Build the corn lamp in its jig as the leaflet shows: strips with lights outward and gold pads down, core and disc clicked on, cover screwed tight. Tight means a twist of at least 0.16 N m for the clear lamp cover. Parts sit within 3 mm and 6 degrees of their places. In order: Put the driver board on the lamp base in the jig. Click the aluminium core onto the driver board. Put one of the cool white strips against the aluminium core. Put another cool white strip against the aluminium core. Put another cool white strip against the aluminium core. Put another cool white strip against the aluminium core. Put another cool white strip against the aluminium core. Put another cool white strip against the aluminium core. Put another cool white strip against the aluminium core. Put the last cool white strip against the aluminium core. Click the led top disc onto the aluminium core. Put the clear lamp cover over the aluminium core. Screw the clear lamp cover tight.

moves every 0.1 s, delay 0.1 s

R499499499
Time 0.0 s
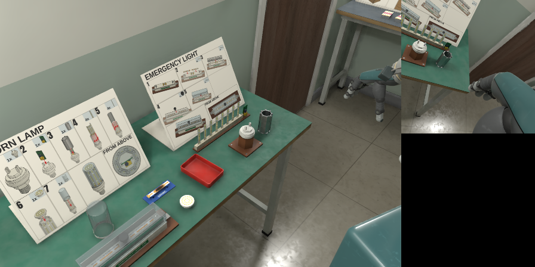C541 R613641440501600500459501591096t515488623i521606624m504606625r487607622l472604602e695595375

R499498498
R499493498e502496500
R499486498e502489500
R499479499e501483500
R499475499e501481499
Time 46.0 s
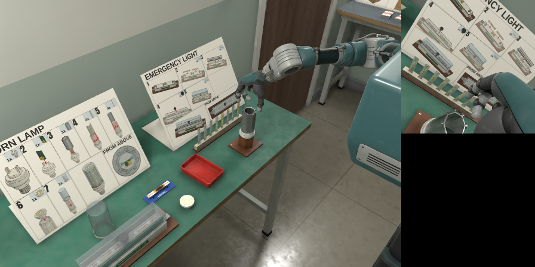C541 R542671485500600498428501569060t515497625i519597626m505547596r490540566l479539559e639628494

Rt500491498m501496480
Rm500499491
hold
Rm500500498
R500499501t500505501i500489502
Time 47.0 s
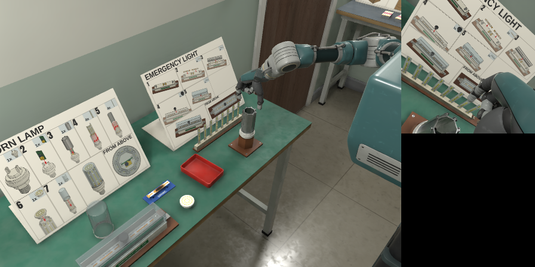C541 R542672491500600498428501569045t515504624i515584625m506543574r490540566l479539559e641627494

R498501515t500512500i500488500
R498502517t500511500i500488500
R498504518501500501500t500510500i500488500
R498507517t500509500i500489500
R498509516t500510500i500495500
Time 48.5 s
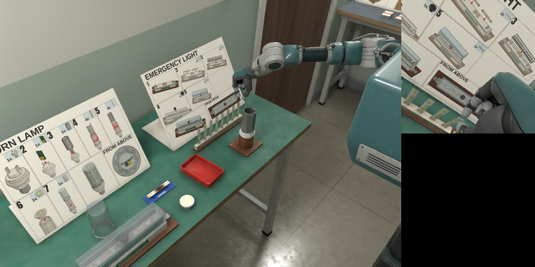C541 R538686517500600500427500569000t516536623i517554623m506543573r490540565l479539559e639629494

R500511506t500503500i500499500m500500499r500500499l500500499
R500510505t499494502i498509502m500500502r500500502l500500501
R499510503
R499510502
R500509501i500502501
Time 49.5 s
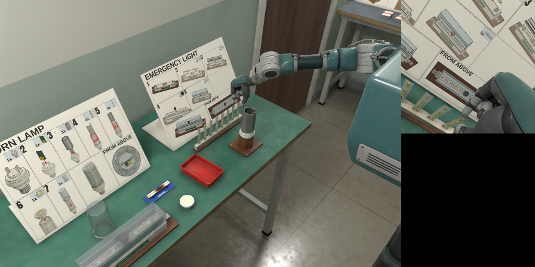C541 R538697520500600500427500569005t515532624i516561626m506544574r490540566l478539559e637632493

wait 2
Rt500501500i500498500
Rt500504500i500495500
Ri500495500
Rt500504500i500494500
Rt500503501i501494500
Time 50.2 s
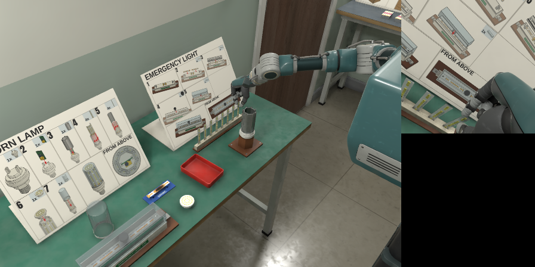C541 R538697520500600500427500569000t515536624i516556626m506543574r490540566l478539559e637633492

Rt500503500
Rt500504500
R500492498t500506500
R500483498t501504499i501494498
R501472496500503500500t501507497i501490496m500500497r500500497l501500498
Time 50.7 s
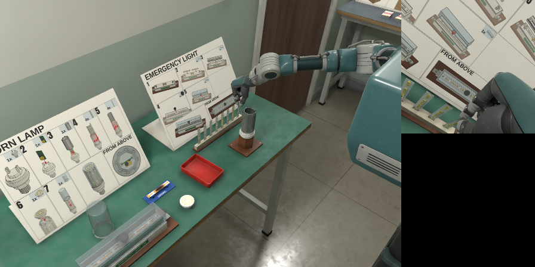C541 R538695520500600500427500569000t515539625i517553626m506543574r490540566l478539559e638631493

R502466491500507500500e502488505
R502460481501514501500t501509497m500500497r500500497l501500497e500490504
R502457472502520501500m500500497r500500497e494494503
R503456465501525500500m500500497r500500497l500500498
R504455462501528500500m500500497r500500497l500500498
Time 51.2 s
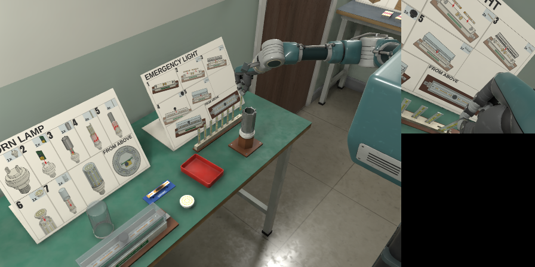C541 R539675512498600502446498584000t515539624i517551625m506544570r490540562l479539556e636628495

R504456459502529499500
R504458459502528499500m500500497r500501498l501501498
R503468462501523499500e461492500
R501479467501517499500e469463510
R502486470501514499500m500501498r500501498l500501499e475438516
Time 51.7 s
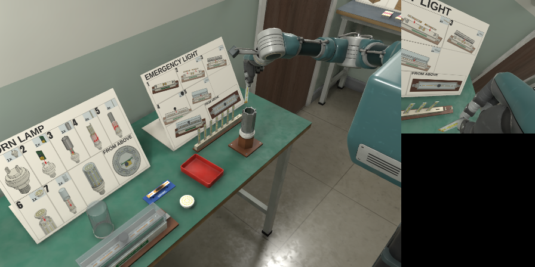C541 R541655492499600505490495599000t515539624i517551625m506544566r490541559l479540553e618622496

R504489471501513499500e474433511
R504493471500512499500e475444504
R503498477500508499500e479467498
R502504485500504499500e487487497
R501505492499502499500
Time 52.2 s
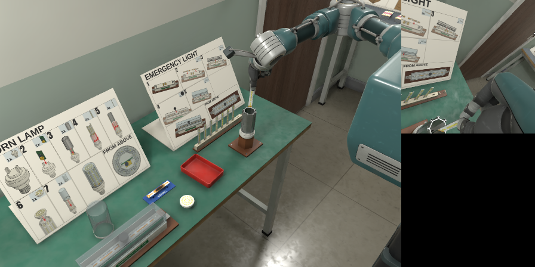C541 R543652480500600508509493599000t515539624i517551625m506545564r490542558l479541553e607599498

hold
hold
R500505499499500500500e501499500
R500510500498501500500e501498500
R501510501e503498501
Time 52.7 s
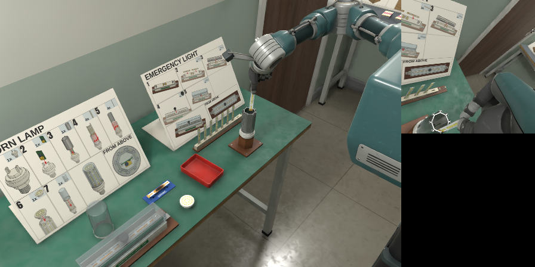C541 R543654479501600506510494599000t515539624i517551625m506545564r490542558l479541553e607599498

R500507500e500496500
R500504499e499493500
R500504498e499493500
R500503498e498494499
R500503498e499494500
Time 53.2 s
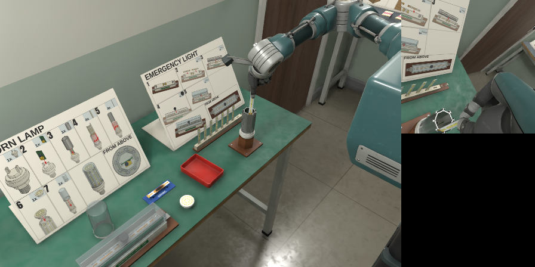C541 R543658479501600505511495599000t515539624i517551625m506545564r490542558l479541553e606596498

hold
hold
hold
hold
R500507498e498497500
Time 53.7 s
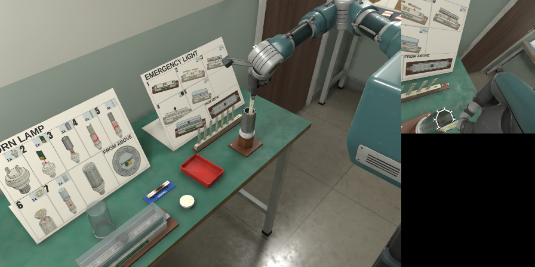C541 R543659479501600505511495599000t515539624i517551625m506545564r490542558l479541553e606595498

R500515499e496496499
R499522499e495503498
R500526499
R501527499
R500524499t501506498i501494498e496510498
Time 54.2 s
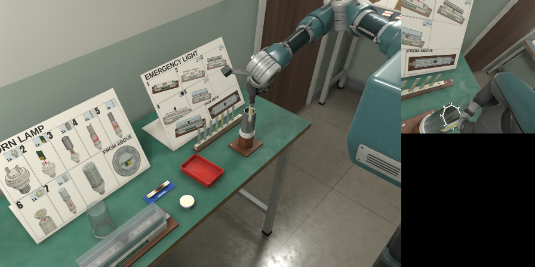C541 R543669479501600505510495599000t515539624i517551625m506545564r490542558l479541553e604598497

R500517499t500502499i500498499e498507499
R500510498t500499500i500501500e499507499
R501505498t500499500i500501500e499504499
R500502499t500498500i500502500
Rt500498500i499502500
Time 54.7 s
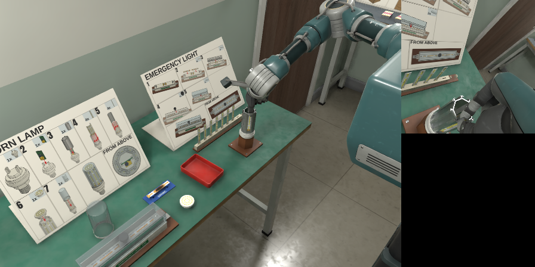C541 R543676479501600505510495599000t514538624i517553625m506545564r490542558l479541553e603600497

Rt500494500i499507500m500500502r500500501l500500501
Ri499507500m500499505r500498503l500500503
Rt500497500i499506500m500500504r500499506
Rt501499500m500499506l500500503
R499493504500498500500m500499505r500500504l501498503
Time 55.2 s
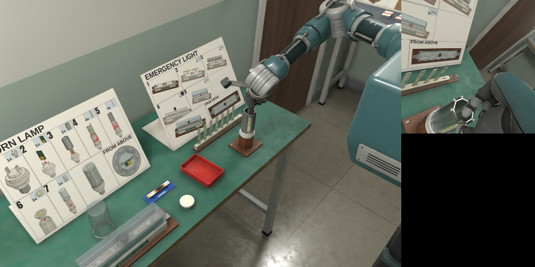C541 R543676480501600504510495599005t514532624i516560625m506544569r491540562l479541555e603600497

R496484512500493500500i500501500l501498503
R492485526500483501500m500500502r500500502l500498503
R488495540499472501500l500500502
R486509549498465500500l500500501e540491509
R485520550498461500500m500500501e536496507
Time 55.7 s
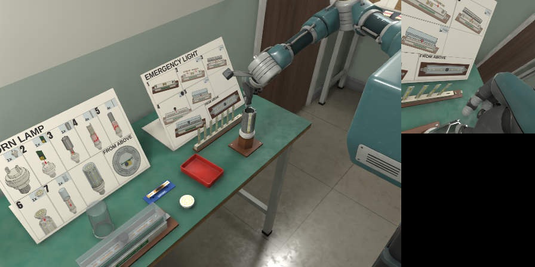C541 R539672493500600503480497598005t515532624i516561625m506543574r491540565l479539559e616595501

R486527545499462500500
R488530538499466500500
R491532527499475501500
R495532517500485501500e496512499
R498530508501493501500
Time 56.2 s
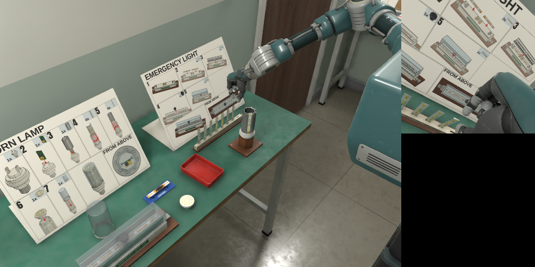C541 R533688513501600499430501571005t515532624i516561625m507543574r491540565l479539559e622599501

R499524502
R500516499
hold
hold
R500499499500500500500
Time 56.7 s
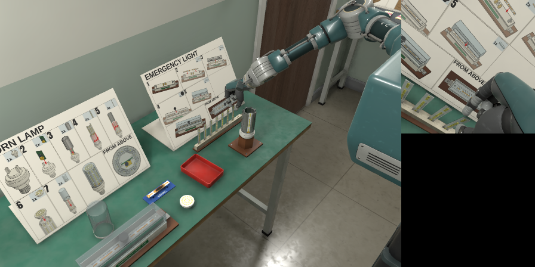C541 R532697515500600500427500569005t515532624i516561625m507543574r491540565l479539559e621603501

hold
Rt500501500
Rt500505500i500496500
hold
Rt500505500i501495500
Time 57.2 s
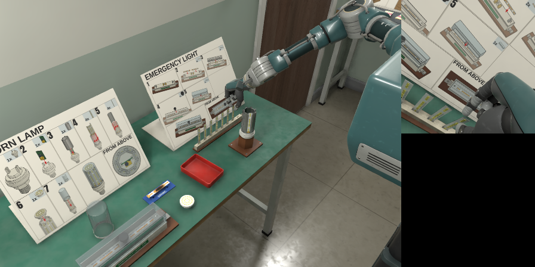C541 R532697515500600500427500569001t515535624i516558625m507543574r491540565l479539559e621603501

Rt500505500i501495500
Rt500505500i501495500
Rt499505500i500495500
R500494498t500502499i500498499
R501487498t501506497i501494497m500500498r499500499l500500499
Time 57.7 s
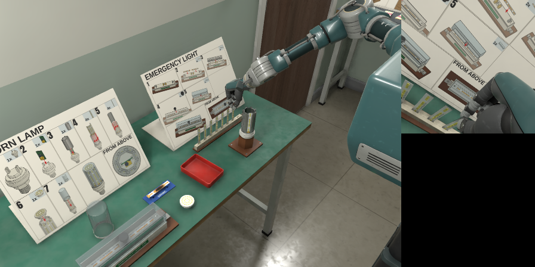C541 R532696515500600500427500569000t515540625i516554626m507543574r491540565l479539559e621602501

R501477497t501507497i501493497m500500497r500500497l500500497
R502469495t501508498i501493498
R503462489501502501500m500500497r500500497e511479502
R507457481501503501500m500500497r500500497l501501498
R510454474501503500500m500500497l501501498
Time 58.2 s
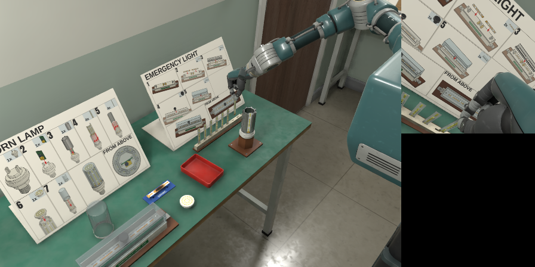C541 R534679511499600501429498570000t515541624i516553626m507543570r490540562l479539556e627594502

R512452471501504500500i501492497m500500497r500500497l501501498e515479499
R512453469501505501500m500500497l500500498e514480499
R512455467501505501500e511480498
R513463466501504501500m500500497r499501498l500501498e508484498
R514474464501503500500e504489498
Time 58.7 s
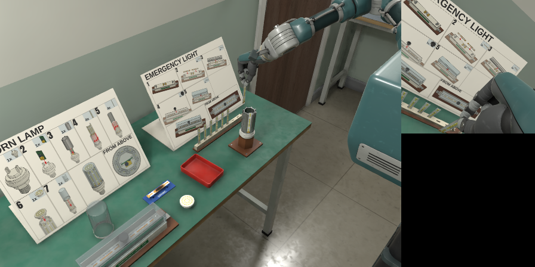C541 R540656495496600504435495576000t515541625i516553625m507543566r490540559l479540553e634583501

R513483466501503500500e500492499
R511491469i501493498m500501499r500502499e496497499
R508498476500501499500e496499500
R506505484500501499500e495502500
R503505491
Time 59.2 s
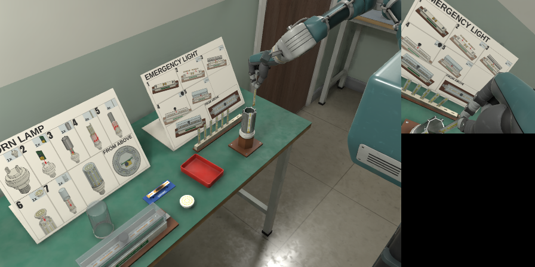C541 R546652482496600505438494578000t515541625i516553626m507544564r490542557l479541552e632581501

R501503496
hold
hold
R500500498500501500500
R501502496501505502500
R502505495503508503500
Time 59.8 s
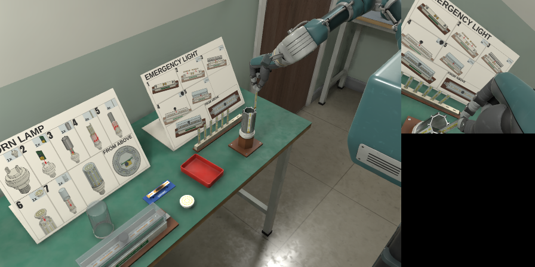C541 R546653481496600505439494579000t515541625i516553626m507544564r490543557l479541552e631582501

R502506496502506502500
R501506497
R501506499
R500505499
R500505498
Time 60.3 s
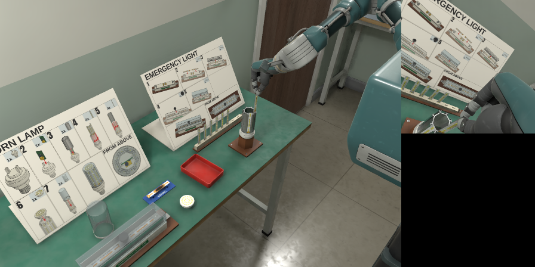C541 R547656480494600507445491583000t515541625i516553626m507544564r490543557l479541552e629585501

R500505498
R500504498
R500504499
R500504499
hold
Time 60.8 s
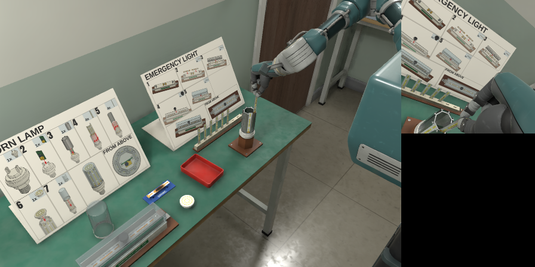C541 R547658480494600507445491583000t515541624i516553626m507544564r490543557l479541552e628586501

hold
hold
R500495498
R500490498
R500487498
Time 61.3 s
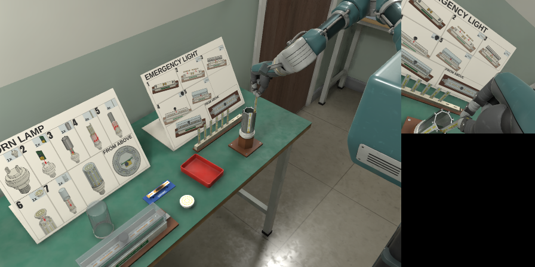C541 R547656480494600507445491583000t515541625i516553626m507544564r490543557l479541552e629585501

R500488498e503491499
R500492498
hold
R500500499
hold
